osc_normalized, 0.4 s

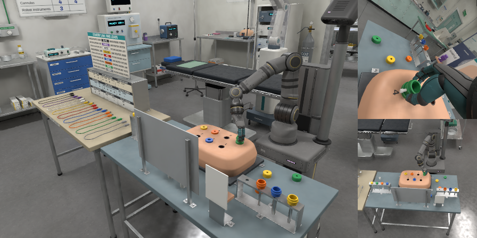R 344 -80 146, 1 1 -100, 72 70 1, 33, tips 12 15 105, 20 61 105, 5 61 105. Base. Camera 1308 581 757, -60 -69 -40, -74 67 -4

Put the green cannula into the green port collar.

[0.009, 0.014, 0.093, 0.000, 0.000, 0.000, -0.05, 0.001, -0.045, 0.000, 0.002, 0.047, 0.001, 0.000, 0.047, 0.002, 0.000, 0.000, 0.000]
